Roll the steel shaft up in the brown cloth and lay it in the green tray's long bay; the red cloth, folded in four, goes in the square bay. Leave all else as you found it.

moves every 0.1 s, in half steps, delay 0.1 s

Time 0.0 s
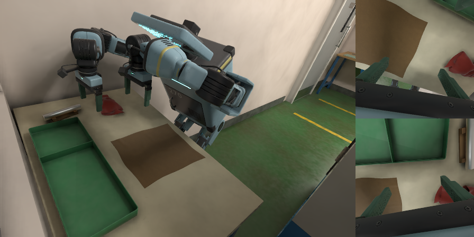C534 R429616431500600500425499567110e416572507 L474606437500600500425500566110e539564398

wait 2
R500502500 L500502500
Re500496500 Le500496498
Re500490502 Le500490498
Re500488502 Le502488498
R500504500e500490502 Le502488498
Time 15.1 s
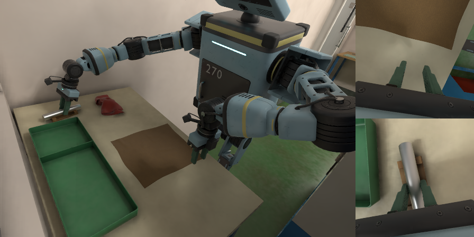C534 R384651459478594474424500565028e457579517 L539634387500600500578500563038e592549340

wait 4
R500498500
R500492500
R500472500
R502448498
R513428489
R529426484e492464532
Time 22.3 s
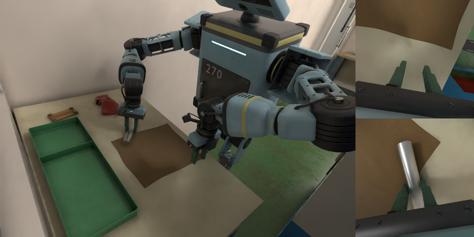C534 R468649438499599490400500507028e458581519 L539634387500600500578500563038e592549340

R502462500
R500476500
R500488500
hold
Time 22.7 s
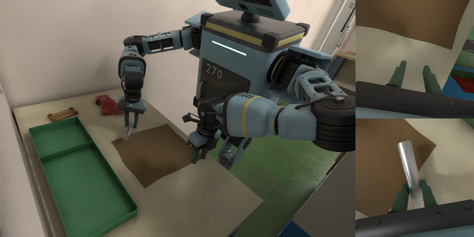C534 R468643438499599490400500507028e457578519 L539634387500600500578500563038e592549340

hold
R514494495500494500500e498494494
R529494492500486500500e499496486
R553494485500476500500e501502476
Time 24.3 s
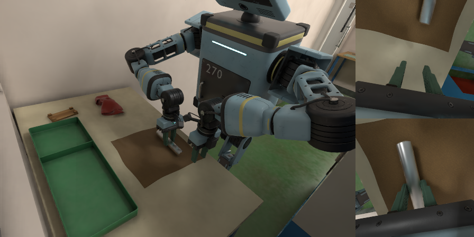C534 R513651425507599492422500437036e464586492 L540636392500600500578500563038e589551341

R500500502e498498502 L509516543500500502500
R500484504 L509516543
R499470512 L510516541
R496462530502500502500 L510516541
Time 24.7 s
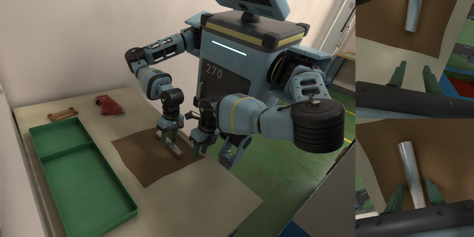C534 R513649426507599492422500437047e464586492 L542639400499600500578501563038e585554343

R495466554504500504495 L509516543498500502500
R491482578504500506500 L509516545
R490498596506500508492 L509518543
R492510600506500506500 L508520537
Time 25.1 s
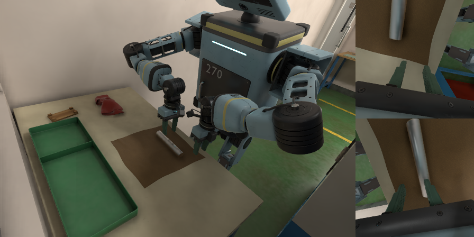C534 R511644442502600495422498437039e459582503 L544643410499600498578502563038e576560347

R493518590506500506500 L506520530
R494524568506500506500 L505524520
R495526544 L502528508
R497524522 L502522502
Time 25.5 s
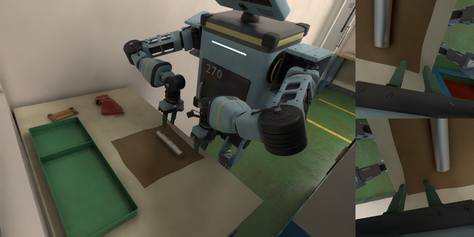C534 R510648457499600498422497437039e458583513 L545648415499600498578502563038e573564349

R500516506 L500514500
R500508500
L500502500
Le498494502
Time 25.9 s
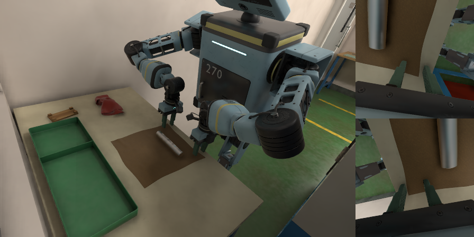C534 R510651459499600498422498437039e459584516 L545651415499600498578502563038e572567350

hold
R500500500
hold
R500500500 L498502498500498502500
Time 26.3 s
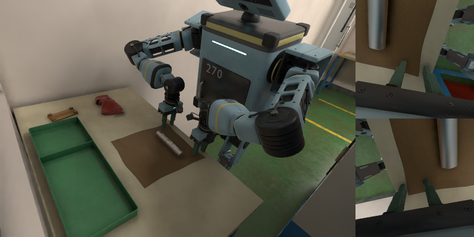C534 R510651459499600498422498437039e459584516 L545651415498600498578502563038e572566350

R500502502502502502500 L496502496
R500508502 L496508496
R500512500 L496512496500498500500
R500514500 L498514500
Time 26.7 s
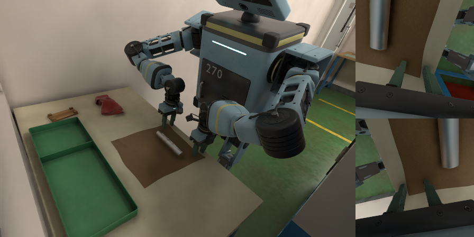C534 R510652459498600499422497438039e459585515 L545652414498600498577503564038e572566350

R500512502 L500512500
hold
hold
R500506502500500500487 L502504498500500500488
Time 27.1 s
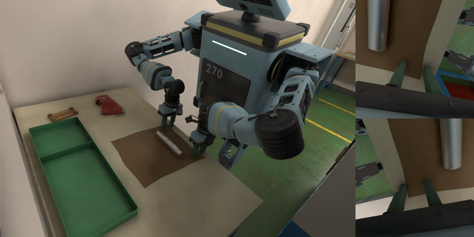C534 R510654459498600499422497438038e460586515 L545653414498600498577503564038e573568350

R498506502500500500475 L502504498500500500476
hold
R498506498500500502481 L498502500500500500490
R498504500 L498502498500500500493
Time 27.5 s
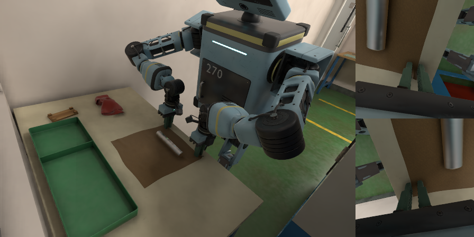C534 R510654459498600499422498438007e460586516 L545653414498600499577502564014e573568350

L498502496500500502493
R498504502 L500502498500500502495
L502502498500500500500
hold
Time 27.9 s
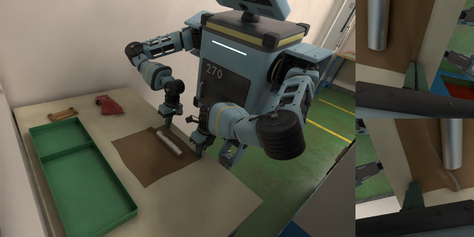C534 R510654459498600499422497438000e460586516 L545653414497600499577503564002e573568350

hold
L500502500
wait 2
R498498502
R496492502500502500516
R494492498500500498500e494488498
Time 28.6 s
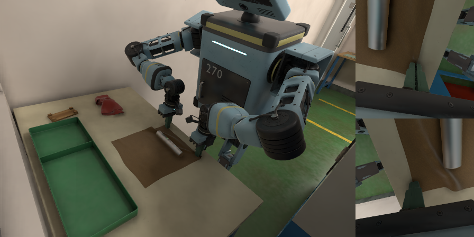C534 R510653459497600499422497438000e459586516 L545653414498600499577503564002e573568350

R492494494500500498532
R489496489502500498500
R489498489502500498509
R492502494
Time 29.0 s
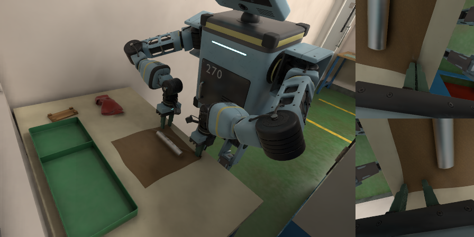C534 R508652458499600499422499438038e458584515 L545653414497600499577503564002e573568350

R494504496
R498510498
R500514500
R500510500
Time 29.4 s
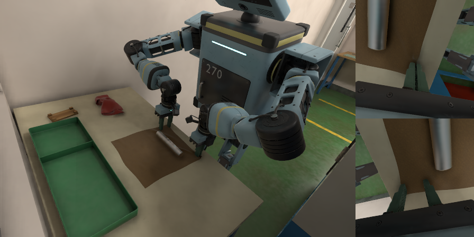C534 R507654457499600500422499438038e458584515 L545653414498600499577503564002e573568350

hold
hold
R500500500
R502494502
R510494507498498502500
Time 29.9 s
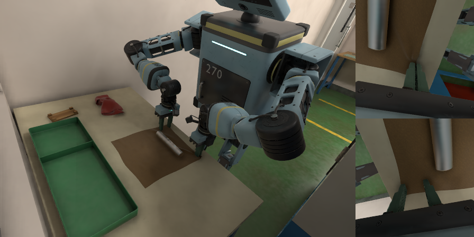C534 R507653457499600500422500438038e458584515 L545653414498600499577503564002e573568350

R515498509
R511508509
R504514504
hold
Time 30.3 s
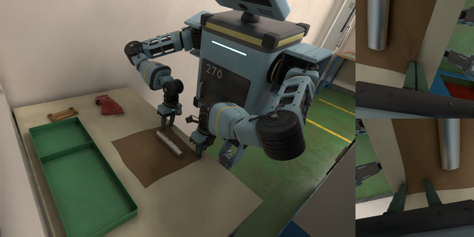C534 R509654458499600499422498437038e459585515 L545653414497600499577503564002e573568350

R500510500
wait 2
R500506500500500500500
R500504500500500498500
hold
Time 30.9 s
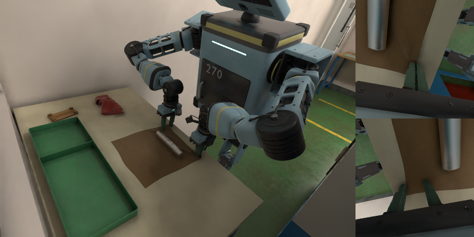C534 R509654458499600500422499437038e459585515 L545653414498600499577503564002e573568350

R500504500500500500500
hold
hold
R500504502500500500490
R498506502500500500490
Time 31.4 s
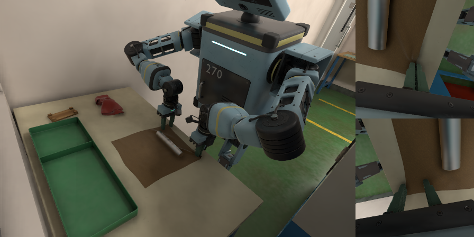C534 R509654458500600500422500437038e459585515 L545653414497600499577503564002e573568350

R500506502500500500490
R500506500500500500490
R498506500500500500490
R498506502500500500491
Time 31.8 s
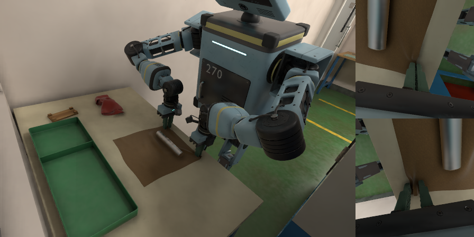C534 R510654459500600500423500437017e459585515 L545653414497600499577503564002e573568350

R498506502500500500492
R498506502500500500495
hold
hold
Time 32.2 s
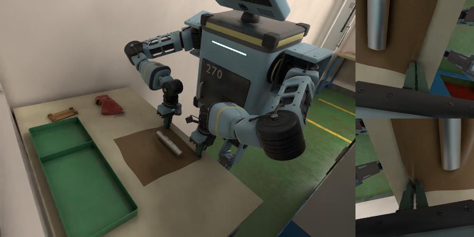C534 R509654459500600499423499437007e459585516 L545653414497600499577503564002e573568350

hold
R494498500 L496492496500500500497
R488486495 L490480491
R481470485 L483464487
R477458479 L477454481500500500504
R469460474 L468454472
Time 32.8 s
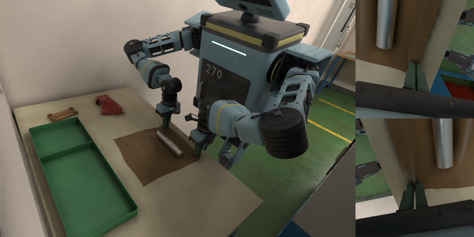C534 R507650457500600499423499437006e458583516 L543649412497600499577503564002e574565349

R466466472 L460462468e504458494
R462478470 L454476463
R462488470 L452488461
R464504470 L452506461498500500500
